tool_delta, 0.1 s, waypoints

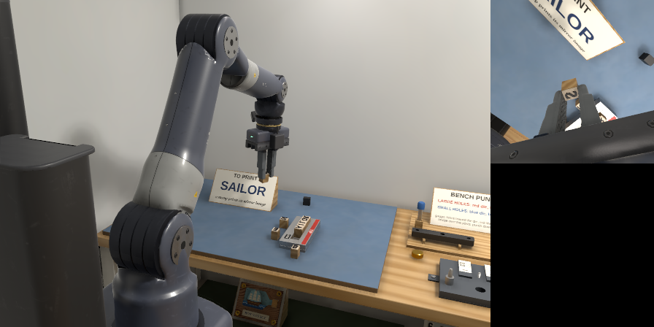R 56 400 1156, -4 100 -1, 77 3 63, 19. Base. Camera 537, 0 31 95, 100 0 0

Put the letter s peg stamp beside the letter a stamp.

R466490499503499526481 B500500500
